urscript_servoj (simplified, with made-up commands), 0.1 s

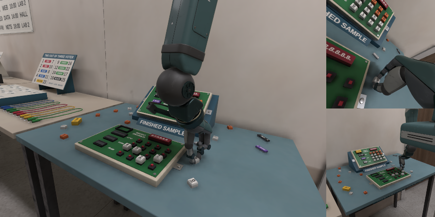R joints 20 75 117 -48 -5, 453 -131 16, -2 -5 -100, 96 -28 0, 6, tips 15 31 124, 16 61 125, 6 44 73. Torso joints 842. Base. Camera 63 -249 272, 82 50 -29, 53 -85 5
servoj([0.3507, 1.3023, 2.0420, -0.8458, -0.0828])
rq_move(238)
set_thumb([0.015, 0.031, 0.124])
set_index([0.016, 0.061, 0.125])
set_middle([0.006, 0.044, 0.073])
set_torso([0.842])
set_base([0.000, 0.000, 0.0000])

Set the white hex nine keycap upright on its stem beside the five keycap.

servoj([0.3516, 1.2976, 2.0457, -0.8449, -0.0835])
rq_move(244)
set_thumb([0.016, 0.032, 0.123])
set_index([0.015, 0.059, 0.125])
set_base([0.000, 0.000, 0.0003])
